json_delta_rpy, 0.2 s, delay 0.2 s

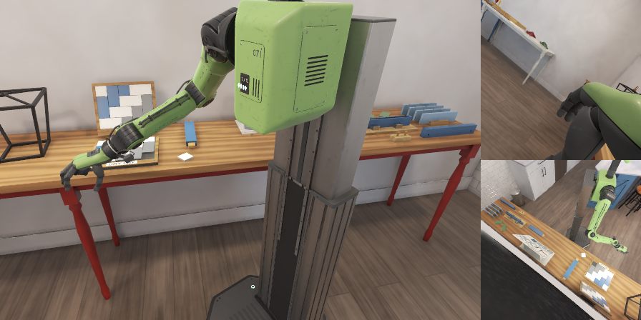R 449 -437 86, 35 -10 -93, 91 -20 37, 64, tips 15 7 124, 24 86 125, 6 86 125, -10 40 66. Base. Camera 480 447 628, -51 -69 -51, -81 59 2

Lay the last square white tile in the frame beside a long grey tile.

{"arm": {"position": {"x": -2.7, "y": -1.2, "z": 2.2}, "rotation": {"roll": 0.2, "pitch": -0.3, "yaw": 0.1}}, "base": {"forward": -22.3, "left": 0.8, "turn_left": -4.3}}
